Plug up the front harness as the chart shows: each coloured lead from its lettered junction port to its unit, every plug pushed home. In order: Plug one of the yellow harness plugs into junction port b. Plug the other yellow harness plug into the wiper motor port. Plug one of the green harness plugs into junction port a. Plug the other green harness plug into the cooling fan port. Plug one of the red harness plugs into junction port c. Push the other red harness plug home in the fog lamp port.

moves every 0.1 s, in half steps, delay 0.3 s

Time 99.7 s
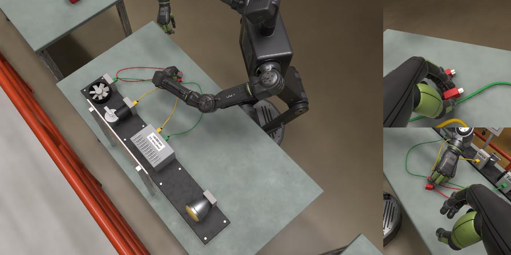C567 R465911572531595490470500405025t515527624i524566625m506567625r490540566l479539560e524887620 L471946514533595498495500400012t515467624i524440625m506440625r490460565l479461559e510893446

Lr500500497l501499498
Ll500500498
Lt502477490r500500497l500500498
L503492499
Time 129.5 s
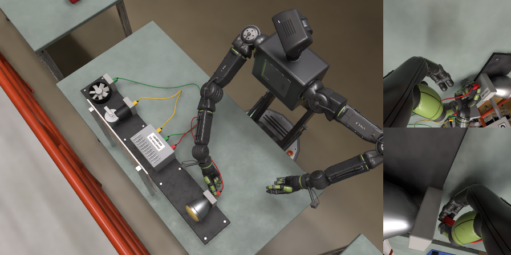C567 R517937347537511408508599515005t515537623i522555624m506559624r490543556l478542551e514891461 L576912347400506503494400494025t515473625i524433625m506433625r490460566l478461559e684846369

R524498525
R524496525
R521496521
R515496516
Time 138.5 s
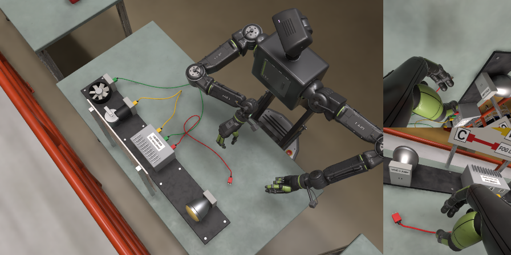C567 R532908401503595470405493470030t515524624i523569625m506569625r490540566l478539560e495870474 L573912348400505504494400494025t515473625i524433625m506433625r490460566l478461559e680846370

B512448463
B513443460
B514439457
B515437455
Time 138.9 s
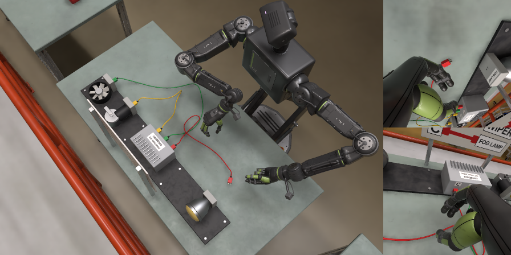C567 R512908418501595469403494478030t515524624i523569625m506569625r490540566l478539560e482870493 L549912362401506512494400495025t515473625i524433625m506433625r490460566l478461559e658846374

B515435453
B515434453
B515435454
B514436455
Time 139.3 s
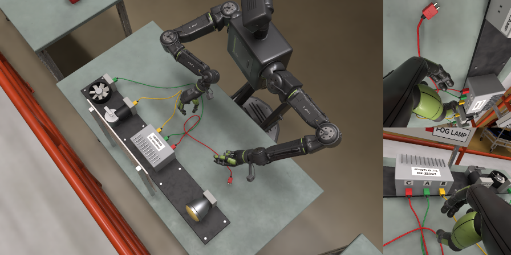C567 R483908448497595470401494491030t515524624i523569625m506569625r490540566l478539560e464870526 L513912388403506525493400495025t515473625i524433625m506433625r490460566l478461559e623846385

B513439456
B513444459
B512449463
B511456469
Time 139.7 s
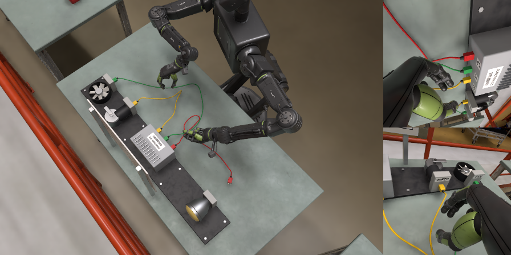C567 R458908485493595470400494505030t515524624i523569625m506569625r490540566l478539560e450870565 L478912421408506539492400497025t515473625i524433625m506433625r490460566l478461559e587846403

B509463474
B507471479
B505479485
B504487491
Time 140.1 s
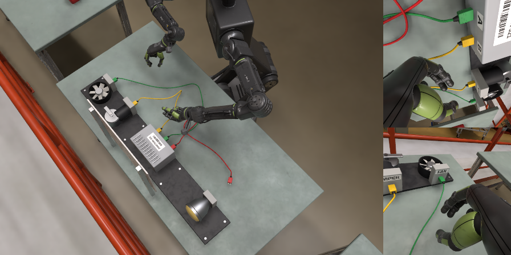C567 R441908517489595471402494516030t515524624i523569625m506569625r490540566l478539560e443870597 L454912451413506549492400498025t515473625i524433625m506433625r490460566l478461559e561846420

hold
hold
hold
hold
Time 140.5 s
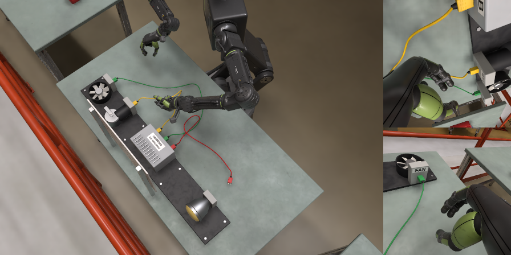C567 R435908531488595472402494521030t515524624i523569625m506569625r490540566l478539560e441870611 L445912465416506553492400498025t515473625i524433625m506433625r490460566l478461559e550846429

hold
hold
hold
hold
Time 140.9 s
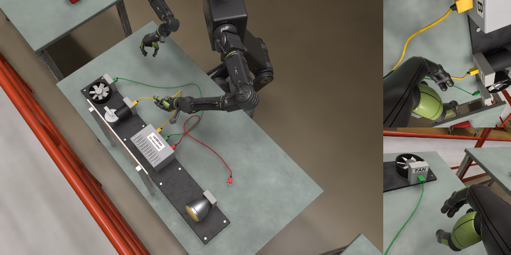C567 R435908530488595472402494521030t515524624i523569625m506569625r490540566l478539560e441870611 L445912464416506553492400498025t515473625i524433625m506433625r490460566l478461559e550847429

hold
hold
L502496505
L499496511500504500500
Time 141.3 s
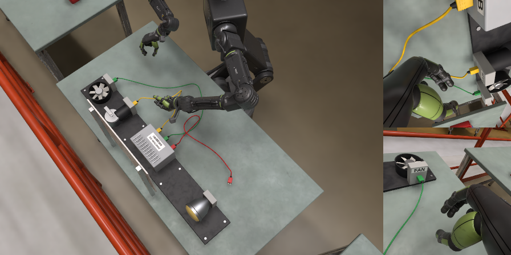C567 R435908531488595472402494521030t515524624i523569625m506569625r490540566l478539560e441870611 L445912465416506553492400498025t515473625i524433625m506433625r490460566l478461559e549847429

L497496516500506500500
L496494522500508500500
L496492527501512498500
L494492531501514498500
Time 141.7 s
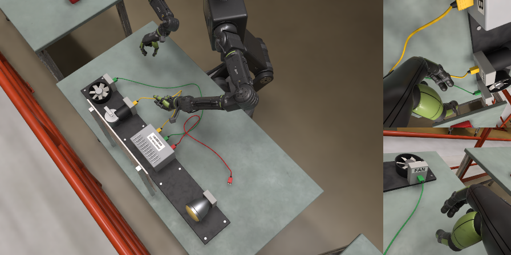C567 R435908531488595472402494521030t515524624i523569625m506569625r490540566l478539560e441870611 L445912465416506554492400498025t515473625i524433625m506433625r490460566l478461559e549847429

L495490535499516497500e484512497
L497490539499518497500e484512497
L496490540499518497500e484518497
L497488539499520497500e483524499
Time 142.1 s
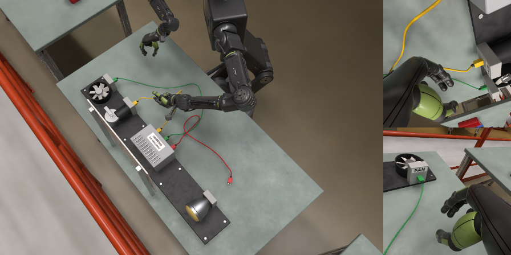C567 R435908531488595472402494521030t515524624i523569625m506569625r490540566l478539560e440870611 L444911471421506561491400498025t515473625i524433625m506433625r490460566l478461559e547850428

L499488535499520497500e487528498
L501488531498518499500
L502488528496516498500
Re501498498 L503488521496514498500e493536501
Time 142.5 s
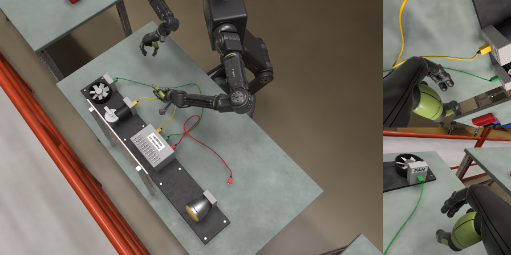C567 R435908531488595472402494521030t515524624i523569625m506569625r490540566l478539560e440870611 L443909479431508572488401500025t515473625i524433625m506433625r490460566l478461559e543853427

L504488515495512497500e495540502
L509490504493510497500e500544504
L508488493493506497500e509542504
L510492483493502497500e510540507
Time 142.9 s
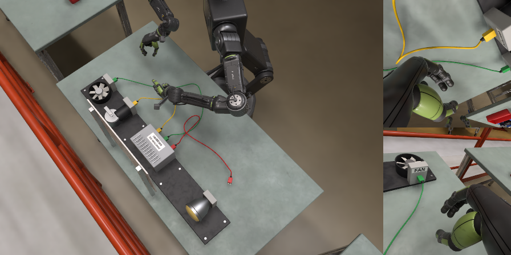C567 R435908531488595472402494521030t515524624i523569625m506569625r490540566l478539560e440870611 L444907485440511579487401504025t515473625i524433625m506433625r490460566l478461559e541860427

L512492475491500496500e512540508
L517494464489496495500e520538509
L520496454487490494500e524536511
L525498448488488492500e530532512
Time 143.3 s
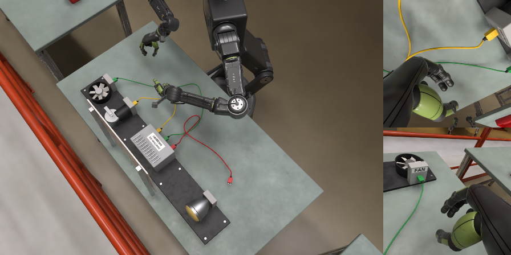C567 R435908531488595472402494521030t515524624i523569625m506569625r490540566l478539560e440870611 L445906483444517581484402510025t515473625i524433625m506433625r490460566l478461559e542869428

L528498440486486491500
L533500436487482490500
L538500434487480490500e533520514
L542500434487480490500e536512513
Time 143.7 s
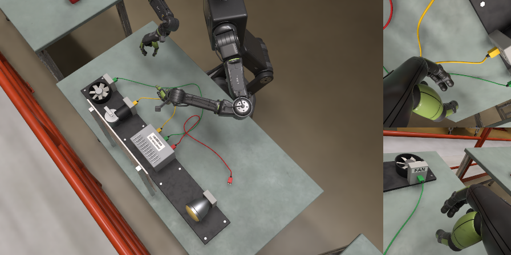C567 R435908531488595472402494521030t515524624i523569625m506569625r490540566l478539560e440870611 L450906472441527576478404517025t515473625i524433625m506433625r490460566l478461559e548877431

L547498434486478487500e536510513
L550498435486478487500e533508514
L550496442488478488500e532504513
L550496446490480489500e530502512
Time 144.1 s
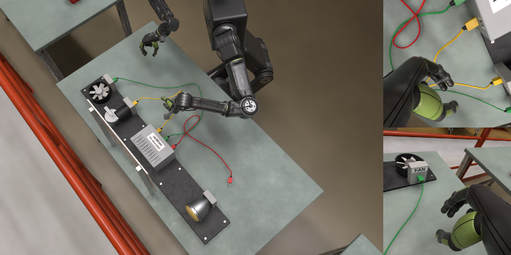C567 R435908531488595472402494521030t515524624i523569625m506569625r490540566l478539560e440870611 L458907456433539563468408522025t515473625i524433625m506433625r490460566l478461559e555882434

L547494451490482489500e526502510
L544494459492484489500e520502509
L538494467493486492500e520498509
L532494473492488494500e521494508
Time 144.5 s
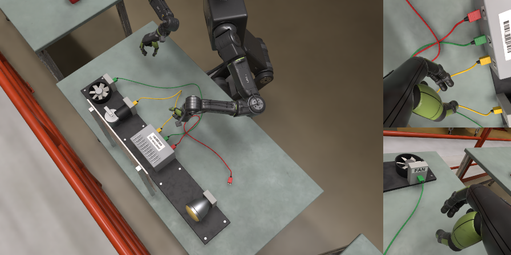C567 R435908531488595472402494521030t515524624i523569625m506569625r490540566l478539560e440870611 L469907441428550548455414523025t515473625i524433625m506433625r490460566l478461559e563883437

L525494481494490495500
L517494488497494496500
L509496495499496497500
hold
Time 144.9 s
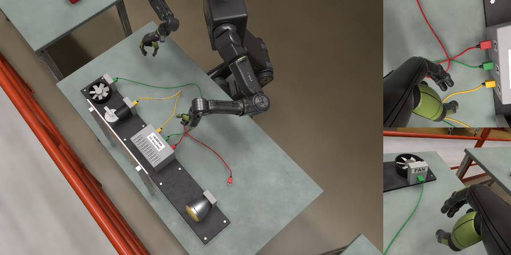C567 R435908531488595472402494521030t515524624i523569625m506569625r490540566l478539560e440870611 L478907432427558536447418523025t515473625i524433625m506433625r490460566l478461559e568883439

R501498503 L501498503
hold
hold
hold
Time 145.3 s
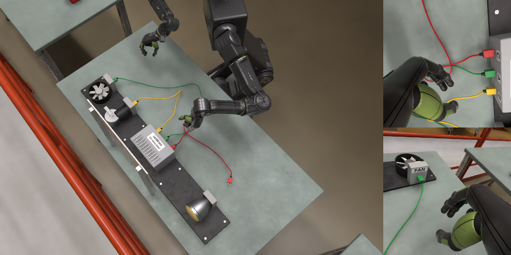C567 R435908531488595472402494521030t515524624i523569625m506569625r490540566l478539560e440870611 L480907430427560533444420522025t515473625i524433625m506433625r490460566l478461559e569883440

hold
L500496504
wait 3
L517506482494498495500t500502500i500498500m500498500
L533514458487494490500
L550522437482490483500
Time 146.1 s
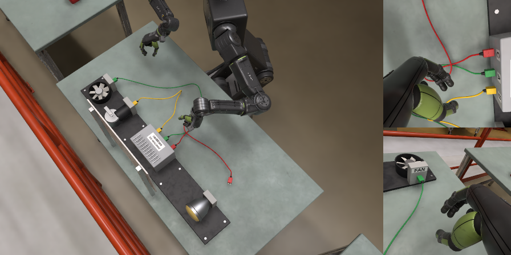C567 R435908531488595472402494521030t515524624i523569625m506569625r490540566l478539560e440870611 L480907430427560533444420522025t515473625i524433625m506433625r490460566l478461559e569883439

L562528425478488476500
L571530421476488471500e516484503
L572528421477488469500e515478501
L574524422477490469500e511486501
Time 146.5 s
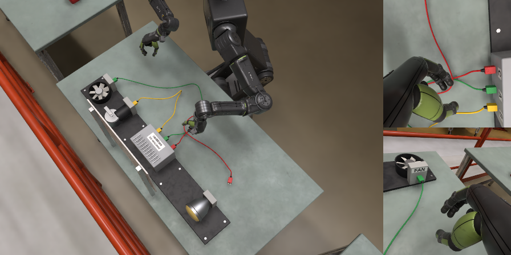C567 R435908531488595472402494521030t515524624i523569625m506569625r490540566l478539560e440870611 L486910421431568525437427526028t515475625i524431625m506431625r490460566l478461559e571883440

L576522423478490467500e504498502
L580520425479490466500e501494498
L581518427479490464500e498500499
L584516429480492462500e494496495
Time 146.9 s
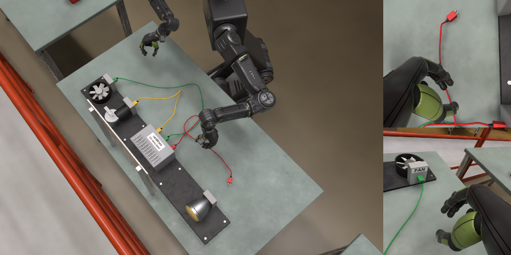C567 R435908531488595472402494521030t515524624i523569625m506569625r490540566l478539560e440870611 L503918403447584507421447530029t515475625i524431625m506431625r490460566l478461559e574880441

L584514434481492460500e494496495
L573518444484492464500e493502497
L558524457487494472500e492508498
L537528473491496482500e491514500
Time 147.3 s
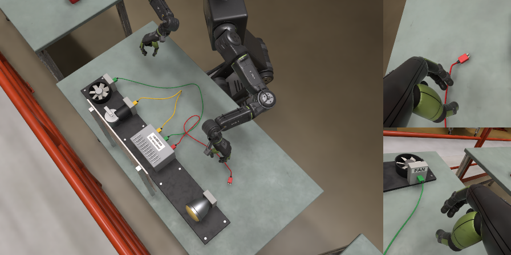C567 R435908531488595472402494521030t515524624i523569625m506569625r490540566l478539560e440870611 L522923386471595491408475530029t515475625i524431625m506431625r490460566l478461559e574879441

L521526488495498491500
L508514497
L504504502
hold
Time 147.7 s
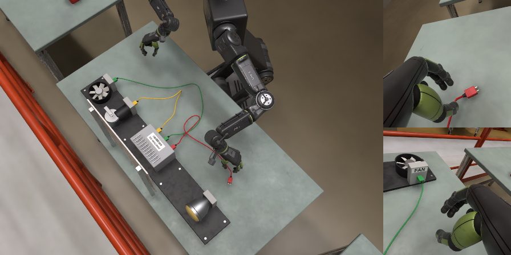C567 R435908531488595472402494521030t515524624i523569625m506569625r490540566l478539560e440870611 L536929375493598482404498527029t515475625i524431625m506431625r490460566l478461559e572881441

hold
L500516491501500498500
L500538480
L499548478
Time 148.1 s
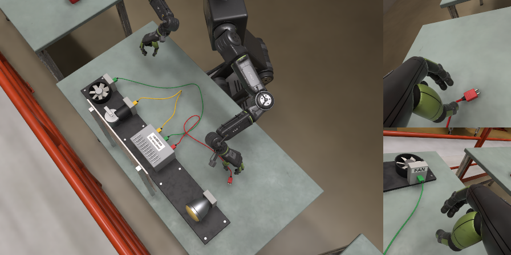C567 R435908531488595472402494521030t515524624i523569625m506569625r490540566l478539560e440870612 L537931375494598481404499527029t515475625i524431625m506431625r490460566l478461559e572882441

L499548479498498499500
L498538486
L500528491
L500518496
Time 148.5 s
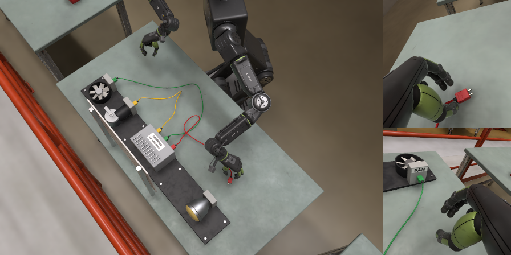C567 R435908531488595472402494521030t515524624i523569625m506569625r490540566l478539560e440870611 L537940370495598482404500527029t515475625i524431625m506431625r490460566l478461559e569882440

L500510500
hold
L502498501
Lt500494500i500503500m500505500
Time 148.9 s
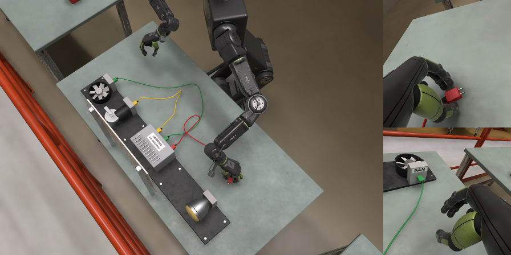C567 R435908531488595472402494521030t515524624i523569625m506569625r490540566l478539560e440870612 L536946368496598481404501526029t515475625i524431625m506431625r490460566l478461559e565884438

hold
Lt500494500i500503500m500505500
Lt500495500i500503500m500505500
Lt500495500i500503500m500505500
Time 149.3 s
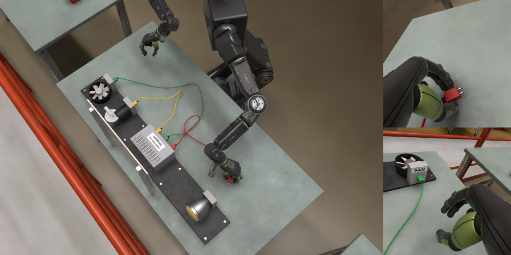C567 R435908531488595472402494521030t515524624i523569625m506569625r490540566l478539560e440870612 L536947368496598481404501526024t515473625i524433625m506434625r490460566l478461559e565884438

Lt500500499i500504501m500499500
Lt500498499i500499500m500501499
Lt501487496i499504499m499507497r500500499l501500499
Lt503475491i499509496m499513495r500500497l501500497
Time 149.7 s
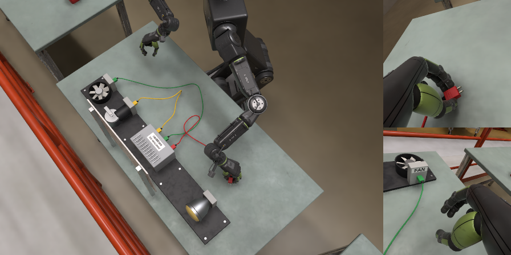C567 R435908531488595472402494521030t515524624i523569625m506569625r490540566l478539560e440870612 L536947368496598481404501526017t515469625i524436625m507437626r490460566l478461559e565884438

Lt504469487i498514495m499516493
Lt503470487i498514495r500500497
Lt503471488r500500497l501499497
hold
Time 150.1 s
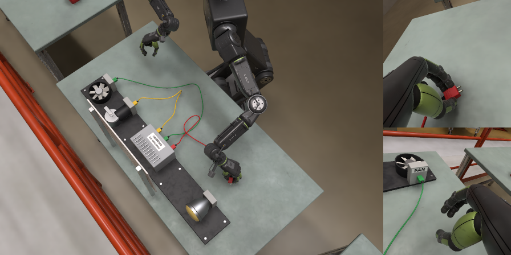C567 R435908531488595472402494521030t515524624i523569625m506569625r490540566l478539560e440870612 L536947368496598481404501526015t515467624i524436625m506438625r490460564l479461558e565884438

Lr500500497
Lr500499497l500500498
L501492503
L501474503502502501500e504486495
L499454502502506501500r500499498l500499498
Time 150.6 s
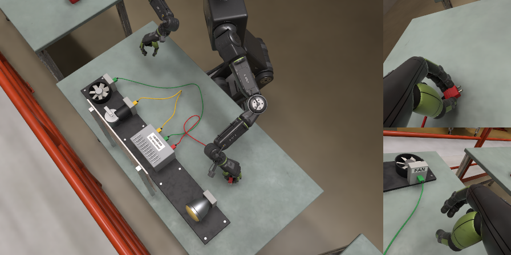C567 R435908531488595472402494521030t515524624i523569625m506569625r490540566l478539560e440870612 L536947368496598481404501526014t515466624i523437625m506438625r490460561l479460554e565884438

L493448497503520504500
L487452490506536505500e518498509
L488460483506544505500t502471488r499499499l500499499e518508513
L489468481503548504500e516518517
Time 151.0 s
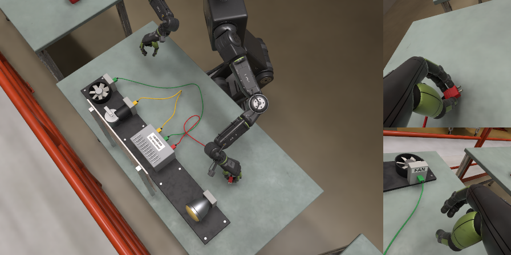C567 R435908531488595472402494521030t515524624i523569625m506569625r490540566l478539560e440870612 L536942368495598482404500528014t515466624i523437625m506438625r490459558l479460552e567882438

L494470480497550501500e518520517
L498470477494548499500e515518516
L491488472493538497500e498518508
L480510468493528497500e483510494
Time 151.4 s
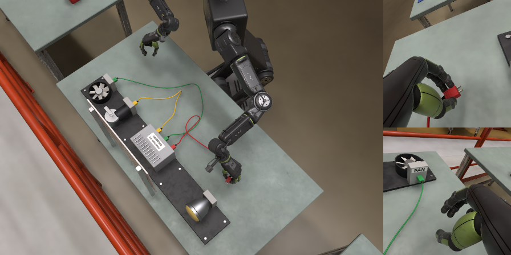C567 R435908531488595472402494521030t515524624i523569625m506569625r490540566l478539560e440870612 L533933364487599489418495557014t515466624i523437625m506438625r490458556l478459551e571883441

L479522475
L483518485498504499500
L491508496
hold
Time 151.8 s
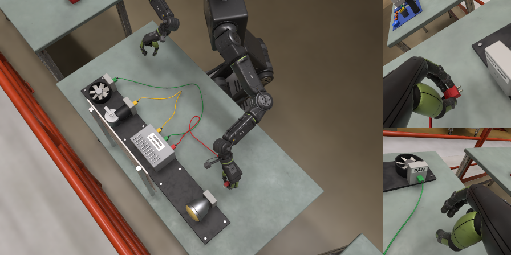C567 R435908531488595472402494521030t515524624i523569625m506569625r490540566l478539560e440870612 L530931358486598489438499579014t515466624i523437625m506438625r490458556l478459551e571886442

hold
hold
L498498499498500499500
L493500497
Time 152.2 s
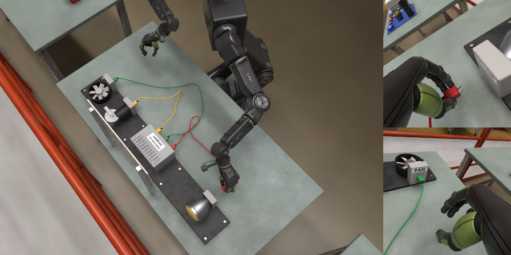C567 R435908531488595472402494521030t515524624i523569625m506569625r490540566l478539560e440870612 L528934356486598489440500580014t515466624i523437625m506438625r490458556l478459551e569886441

L491498496498500499500
L491496496
L493496497498500499500
L493498497496498498500
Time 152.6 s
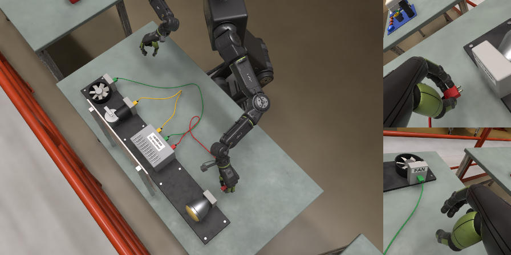C567 R435908531488595472402494521030t515524624i523569625m506569625r490540566l478539560e440870612 L527935355486598488440501580014t515466624i523437625m506438625r490458556l478459551e568886440

L493498497
L493498497498500499500
L493498497
L493496497498500499500
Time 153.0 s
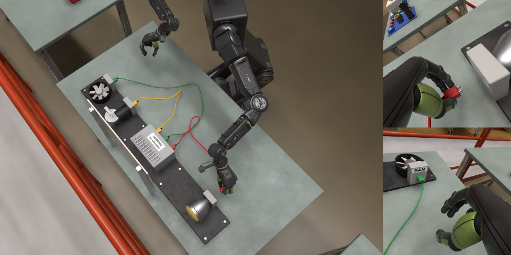C567 R435908531488595472402494521030t515524624i523569625m506569625r490540566l478539560e440870612 L525935354487598487439503579014t515466624i523437625m506438625r490458556l478459551e566885439

L491496496
L491496496t501472488r500499499
L493496497498500499500
L493498497
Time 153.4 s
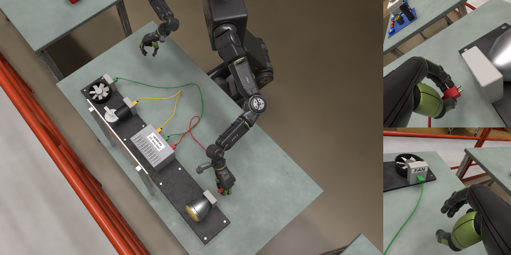C567 R435908531488595472402494521030t515524624i523569625m506569625r490540566l478539560e440870612 L523935352488598486439504579014t515466624i523437625m506438625r490458556l478459551e564885438

L493498497
L493496497
L493496497
L493496497
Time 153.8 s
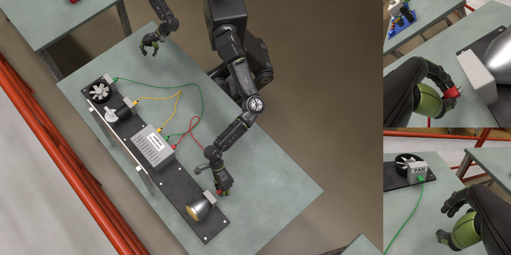C567 R435908531488595472402494521030t515524624i523569625m506569625r490540566l478539560e440870612 L521935351489598485439505579014t514466624i523437625m506438625r490457556l478459551e562884437

L493496497499500497500
L494496495
L494496495
L495496497
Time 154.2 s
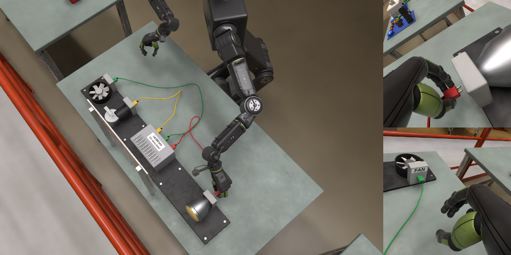C567 R435908531488595472402494521030t515524624i523569625m506569625r490540566l478539560e440870612 L519935349489598485439505579014t514466624i523437625m506438625r490457556l478459551e559883435

L495496497
L494496499
L492496498
L490496498499500502500
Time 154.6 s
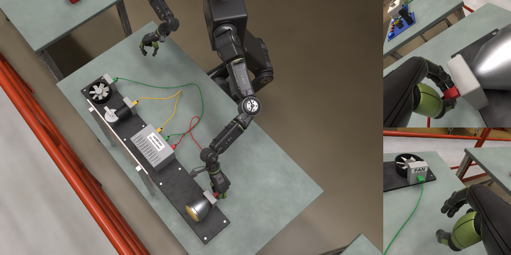C567 R435908531488595472402494521030t515524624i523569625m506569625r490540566l478539560e440870612 L517935348490598485439506579014t514466624i523437625m506438625r490457556l478459551e557882434

L488496497t505472488
L486496496
L483496494
L481498493
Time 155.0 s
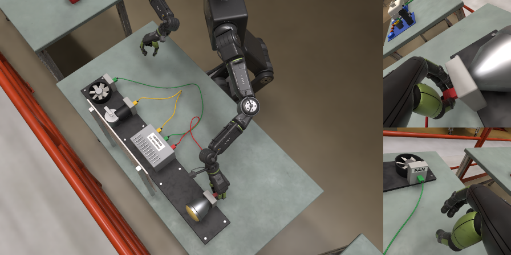C567 R436908531488595472402494521030t515524624i523569625m506569625r490540566l478539560e440870611 L517935347490598485439506579014t512466624i523437625m506437625r490457556l478459551e555881433

L479496492t508473489i499513495m499518492e486488493
L482496491e486488493
L482496491t512473489e486490493
L497500501500500500500t510471488i499512496m501516493
